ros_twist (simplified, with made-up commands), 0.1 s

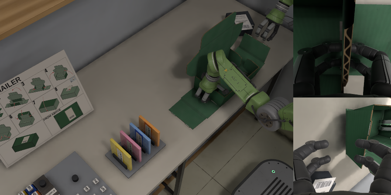R 532 -259 110, -2 58 -82, -2 82 58, 48, tips 18 -32 131, 18 32 131, -18 32 131, -18 -32 131. L 528 124 -3, 6 0 -100, -1 100 0, 0, tips 19 7 126, 18 -5 126, -18 -5 128, -18 7 128. Base. Camera 23 961 1237, 44 -41 -80, -68 -74 0

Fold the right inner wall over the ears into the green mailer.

right_twist: {linear: {x: 0.000, y: 0.039, z: -0.135}, angular: {x: 0.00, y: 0.00, z: 0.00}}
right_gripper: {position: 0.048}
right_thumb: {thumb_x: 0.000, thumb_y: 0.000, thumb_z: 0.000}
right_index: {index_x: 0.000, index_y: 0.000, index_z: 0.000}
right_middle: {middle_x: 0.000, middle_y: 0.000, middle_z: 0.000}
right_ring: {ring_x: 0.000, ring_y: 0.000, ring_z: 0.000}
left_twist: {linear: {x: 0.000, y: 0.000, z: 0.000}, angular: {x: 0.00, y: 0.00, z: 0.00}}
left_gripper: {position: 0.000}
left_thumb: {thumb_x: 0.000, thumb_y: 0.000, thumb_z: 0.000}
left_index: {index_x: 0.000, index_y: 0.000, index_z: 0.000}
left_middle: {middle_x: 0.000, middle_y: 0.000, middle_z: 0.000}
left_ring: {ring_x: 0.000, ring_y: 0.000, ring_z: 0.000}
cmd_vel: {linear: {x: 0.000, y: 0.000}, angular: {z: 0.00}}
